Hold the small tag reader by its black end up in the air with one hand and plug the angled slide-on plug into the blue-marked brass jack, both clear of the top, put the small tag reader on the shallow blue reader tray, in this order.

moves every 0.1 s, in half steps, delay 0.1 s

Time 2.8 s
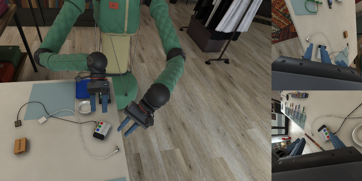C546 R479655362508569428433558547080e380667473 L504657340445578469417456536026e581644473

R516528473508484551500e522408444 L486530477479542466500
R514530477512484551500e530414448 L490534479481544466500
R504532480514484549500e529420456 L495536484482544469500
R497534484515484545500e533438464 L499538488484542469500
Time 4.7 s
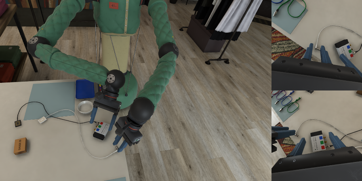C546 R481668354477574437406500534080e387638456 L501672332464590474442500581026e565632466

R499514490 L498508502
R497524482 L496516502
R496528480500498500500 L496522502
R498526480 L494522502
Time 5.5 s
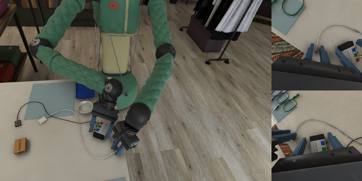C546 R479676347478574437406500533072e389640456 L499679331464590475442500581022e561634466

R500498498 L502498504
hold
hold
R502496502500500502460 L502496504500500500478
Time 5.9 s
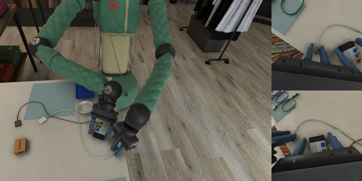C546 R479678346478574437406500533072e389639456 L499680331464590475442500581022e560634466

R502496502500500502460
R502496502500500500460
R500496502500500500460
R500496502500500500490
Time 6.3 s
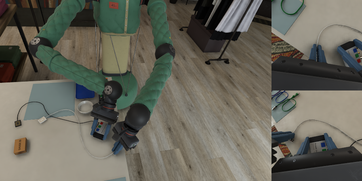C546 R479678346478574437406500533050e389639456 L499680331464590475442500581004e560634466

R502496502500500500490
R502496502500500500490
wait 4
R498486506 L500480506
R493474508 L495462508
R489456509 L491436513502498502500
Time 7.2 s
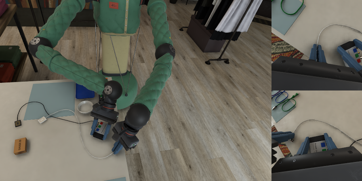C546 R479677347478574437406500533050e388638456 L498679331464590475442500581004e561634466

R485444511500500498500 L486424519506496506500
R481438511499502492500 L484438523511490515500
R481442509497504484500 L482466523516484521500
R482456505498506478500 L482486523520478526500
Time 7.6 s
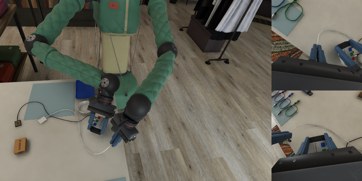C546 R475668348479575437406502533050e384634456 L496667334461589477439494579004e563631465

R486472503498506474500 L480488521520478528500
R488480501496508474500 L482492523520480528500e482512501
R490480501494508471500 L482490523520480528500e484510499
R488482501494506471500 L484488523520480528500
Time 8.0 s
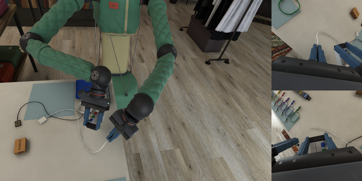C546 R472661348490576436409519537050e377635459 L492665338448584482431471567004e564636467

R486482501496506472500e485530517 L482490523520480526500
R488482503496506472500 L480492523520480526500
R488484501496506472500 L480490521520478526500
R486480501494506471500 L482492521520478528500
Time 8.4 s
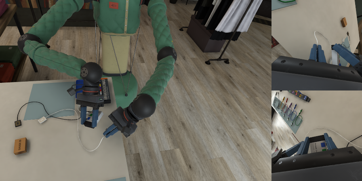C546 R469658348502575434417539541050e371640463 L487663342436575485430450550004e565642469

R488480501494506471500 L480490521520480528500
R486480503496508472500 L480490523522480528500
R486482503496508472500 L478488522520480528500
R486480503496506472500 L478490522520478528500
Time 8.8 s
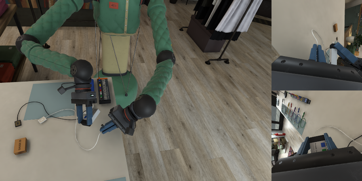C546 R466655348514571431429556543050e366644467 L483662346425564485435431531004e566650472

R486480503494506471500 L478492522520478528500
R484478503494508471500 L478490522520480528500
R486480503496508472500 L478490520520480528500
R484478503496506472500 L478490520522480526500
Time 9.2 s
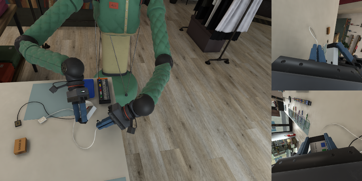C546 R462652348524565428444570545050e360648472 L478661350416551481447416510004e566661477

R482480505496506472500 L480490521520478526500
R482480505494506471500 L480490521520478526500
R484478503494506469500 L482490521520478528500e484542523
R484478503494506471500 L481488519520480528500e482538523
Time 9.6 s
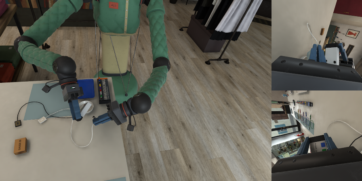C546 R459648349533557425462581545050e356652477 L474660354411539475463408490004e565671483

R484480505496508474500 L483490519520480528500
R484480505496508474500 L480492521520480528500
R486482503496506476500 L483490519520478526500
R488484503498504480500 L481490519520478526500
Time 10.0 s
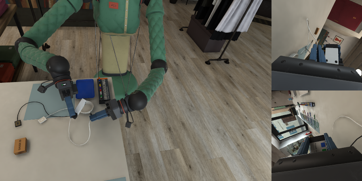C546 R455644349540547422481588544050e353657482 L470658357409526466484405472004e564680489

R492486503497504486500 L477490514518480525500
R496490502499502492500 L460490505514484521500
L442488494509490513500
R502496502 L445492490504496506500
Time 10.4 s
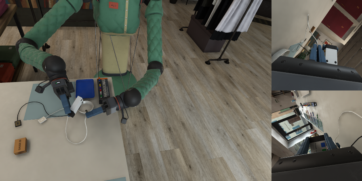C546 R452642349543542420492590543050e352660484 L464657359411516456504409459004e558688494

L459494489
L480494494
hold
hold
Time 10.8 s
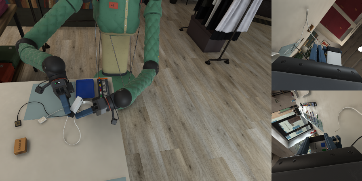C546 R452643349543542420492590543050e352660484 L454656357412514455508410457004e551686493

hold
R502496502
hold
L502494504
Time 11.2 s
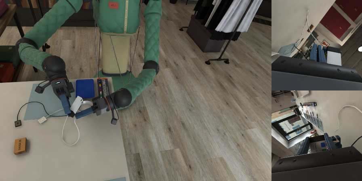C546 R453642349543542420492590543050e352660484 L454656357412514455508410457004e551686493

L502492504
hold
hold
hold
L504490502
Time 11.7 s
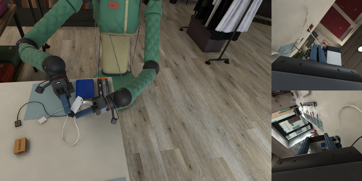C546 R453642349543542420492590543050e352660484 L454656357412514455508410457004e551686492

L504486500
L504486500
L504490500
L504490500500498502500
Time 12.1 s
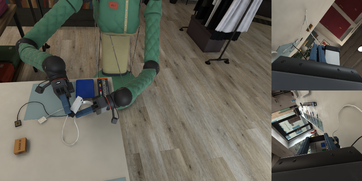C546 R453642349543542420492590543050e352660484 L455654357412514455508410457004e552685492

L502490498
L500492500500500500500
hold
hold
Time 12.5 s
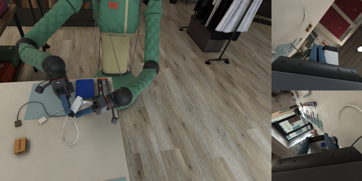C546 R453642349543542420492590543050e352660484 L455653356412514455508410457004e551685492

hold
L502490500
L502488500
L502486500
L502488502502500502500
L502484502502500500500
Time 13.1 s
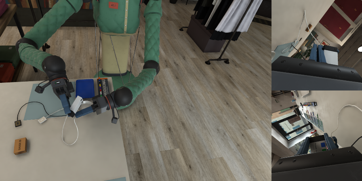C546 R453642349543541420493590543050e352660484 L455653356412514455507410457004e552684491

L504480502502500500500
L504476502502502498500
L504476502502502498500
L504476500502502498500
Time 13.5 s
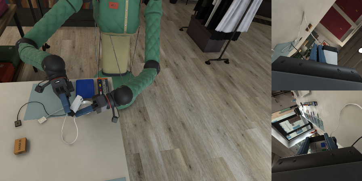C546 R453641349543541420493590543050e352660484 L455651356412517456506411455004e552683490

L504476502502502498500
L504480502500504496500
hold
L502492502498500504500
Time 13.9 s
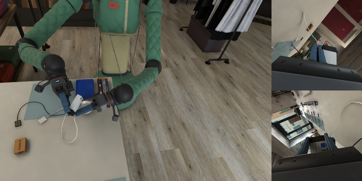C546 R453640349544541420494590542050e352660484 L455650356412522458500411454004e554680487

L500498500495496510500
L500502500495494514500
L500506502495494514500
L500508502
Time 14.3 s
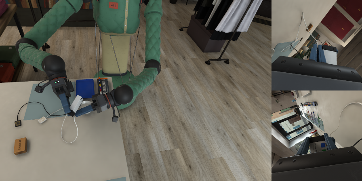C546 R453641349543541420493590542050e352660484 L455651356412518457504411456004e553682489

L500508504498498504500
hold
hold
hold
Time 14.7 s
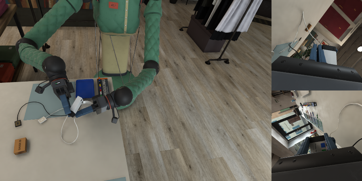C546 R453643349543542420492590543050e352660484 L455652356412513455508410457004e551684491

L502496504500500500510
L502494504500500500509
hold
L502494502
